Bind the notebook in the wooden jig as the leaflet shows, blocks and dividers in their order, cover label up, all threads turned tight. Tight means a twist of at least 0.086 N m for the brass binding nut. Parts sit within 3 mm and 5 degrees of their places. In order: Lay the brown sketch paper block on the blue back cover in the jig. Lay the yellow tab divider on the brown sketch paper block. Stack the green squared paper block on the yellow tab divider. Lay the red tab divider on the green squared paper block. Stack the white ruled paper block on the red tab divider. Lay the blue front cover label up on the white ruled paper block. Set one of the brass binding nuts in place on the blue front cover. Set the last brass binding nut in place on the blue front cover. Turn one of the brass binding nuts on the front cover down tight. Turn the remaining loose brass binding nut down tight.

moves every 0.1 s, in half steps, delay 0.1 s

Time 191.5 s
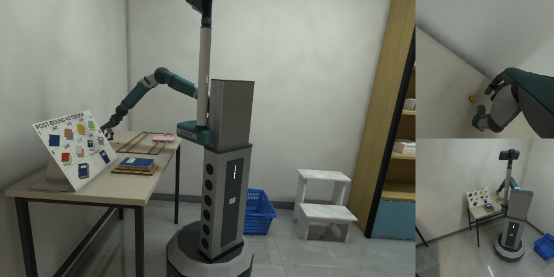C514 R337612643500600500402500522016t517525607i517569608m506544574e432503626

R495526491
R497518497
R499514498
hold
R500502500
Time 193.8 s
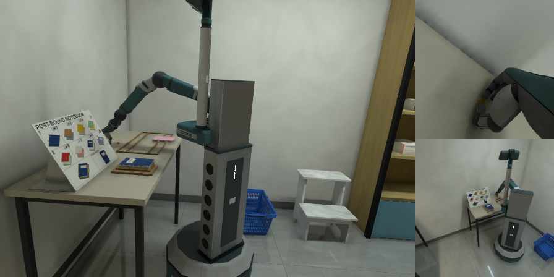C514 R336617641500600500402500521005t517529607i519555608m506544573e430507625

Rm500500497
Rt500505498i501493497m500500497
Rm500500497
Rm500500497
hold
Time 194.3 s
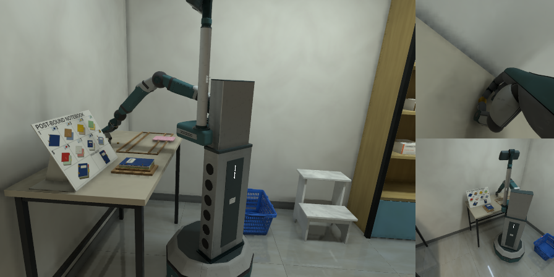C514 R336617641500600500402500521003t518532607i518556609m506544568e430507625

Rt500503497m500500497
R501500502
R501496502
R500492500t499503497m500501497
R499486498
R499480498
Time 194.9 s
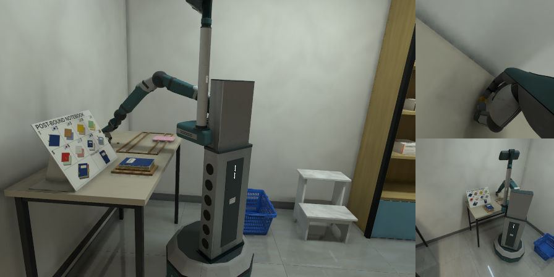C514 R336616641500600500402500521003t518532607i518556609m506544564e430506625

R499468498
R501454496500498500500
R504434491
R505414486500498500500t499501498i501493496
R505394482500498500500t499499499i501495497m500500501
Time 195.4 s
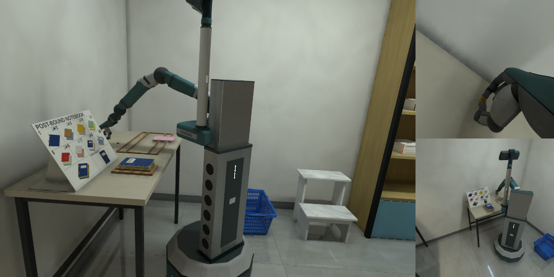C514 R336604640500600500402500520003t517532607i518556609m506545563e435496623

R507380479499496498500m500500502
R508372477499496498500t500501499i501494497
R508370475500496500500t500503499i501494497
R508370475500496500500t500504498i501494497m500500499
R508368475499496498500i501493496
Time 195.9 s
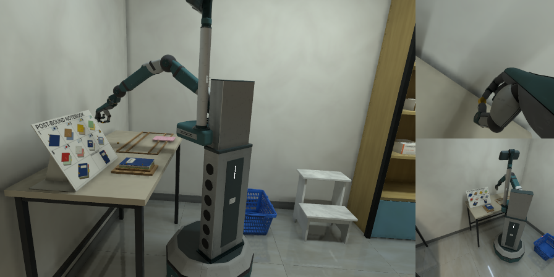C514 R338573634499600500401499517004t517531607i519555608m506545565e446479619

R508376469499496498500t500504497
R512388459499494498500
R520412443500490500500
R529436424500488500500m500500499
R541464406499484498500t500502498i501493496
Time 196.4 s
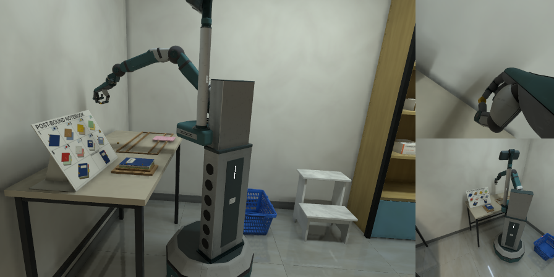C514 R342545624499600500401499511003t517532607i518556609m506545563e457468614

R549484391499482498500t500501498
R557496383500480500500t500502498
R565500381500480500500t500503498
R570500384499478498500
R575500386499478498500
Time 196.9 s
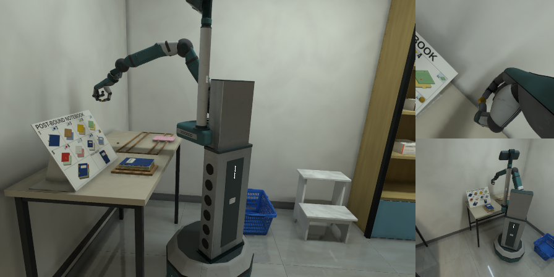C514 R356542596499600500400499494004t517531607i519556608m507545563e470460606

R582500391499478498500
R587500393499478498500
R593500398500478500500
R596500403500476500500
R601500408499476498500
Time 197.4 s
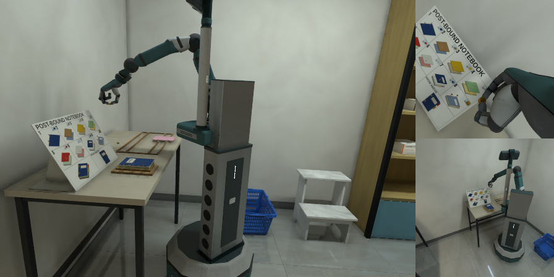C514 R378542570499600501404500473003t517532607i518556609m507545563e486455602

R607500413499476498500
R613502420499476498500
R615504427499476498500
R605518438499478498500
R592540448499480498500
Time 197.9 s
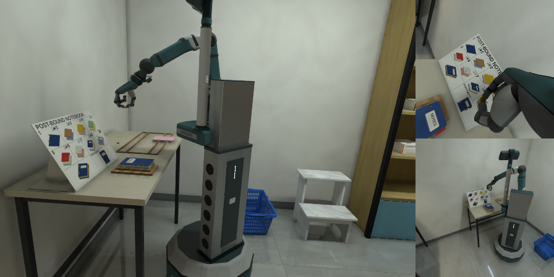C514 R405542551499600501412500453003t517532607i518556609m507545563e501452605

R572568460499484498500
R550596472499490498500
R537616482498492499500t500502498
R527626486
R524628489498496501500t500503497
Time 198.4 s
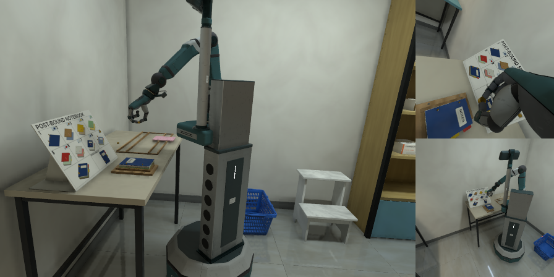C514 R420565544500600500417500444003t517532607i518556609m507545563e494453599

R523630492500496500500
R521624492500494500500
R519610495
R515586496
R512558497498498501500
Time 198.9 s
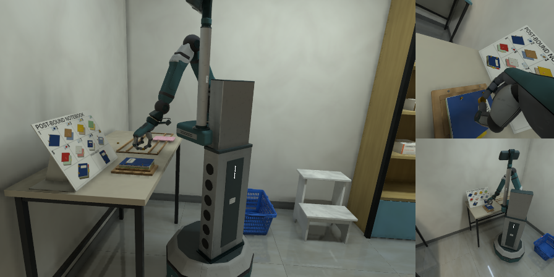C514 R425596542500600500419501441003t517532607i518556609m507545563e473463583

R506532498t500502498
R502514499t500500499i501495497
Rt500499499m500500502
Rm500500503
hold
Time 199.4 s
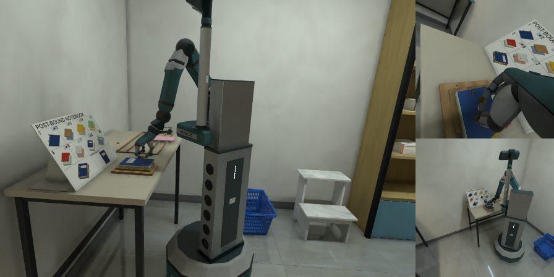C514 R426602542500600500420500440005t517530607i519555608m507545563e470466580

Rm500500502
R501500502
R501498502
R499498502
hold
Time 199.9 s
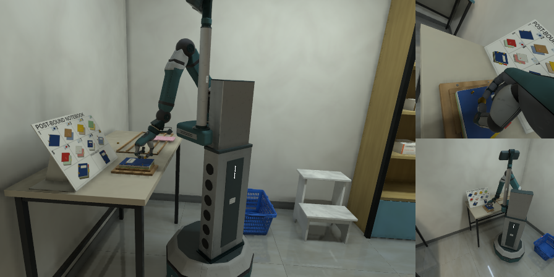C514 R426601542500600500420500440005t517530607i519555608m507544566e470466580

R500500500500500500500
hold
hold
R498504494500498500500
R498508484500496500500
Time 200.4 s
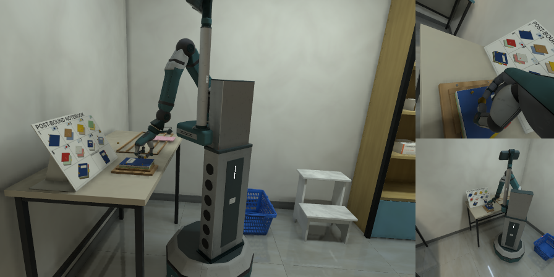C514 R425602542500600500420500440005t517530607i519555608m507544566e470466580

R497512472500494500500
R495514466500494500500
R495514474500496500500
R498510484
R500508492
